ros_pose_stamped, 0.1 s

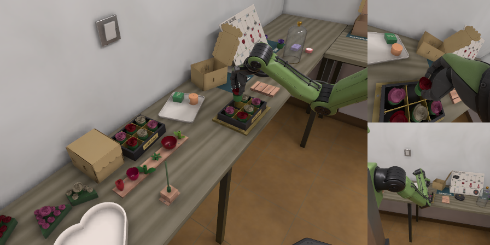R 524 -396 120, 0 -2 -100, 58 -82 2, 32, tips 15 23 124, 24 71 125, 6 69 125, -10 41 63. Base. Camera 383 555 723, 29 -72 -63, -94 -35 -4
pose: {position: {x: 0.5244, y: -0.3959, z: 0.1202}, orientation: {x: 0.953, y: 0.303, z: -0.001, w: 0.009}}
gripper: {position: 0.0320}
thumb: {thumb_x: 0.0150, thumb_y: 0.0231, thumb_z: 0.1244}
index: {index_x: 0.0237, index_y: 0.0709, index_z: 0.1254}
middle: {middle_x: 0.0065, middle_y: 0.0692, middle_z: 0.1254}
ring: {ring_x: -0.0102, ring_y: 0.0409, ring_z: 0.0633}
base: {forward: 0.0000, left: 0.0000, turn_left: 0.000}

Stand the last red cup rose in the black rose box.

pose: {position: {x: 0.5247, y: -0.3947, z: 0.1183}, orientation: {x: 0.953, y: 0.303, z: -0.003, w: 0.007}}
gripper: {position: 0.0292}
thumb: {thumb_x: 0.0150, thumb_y: 0.0245, thumb_z: 0.1243}
index: {index_x: 0.0237, index_y: 0.0702, index_z: 0.1253}
middle: {middle_x: 0.0064, middle_y: 0.0676, middle_z: 0.1242}
ring: {ring_x: -0.0102, ring_y: 0.0408, ring_z: 0.0636}
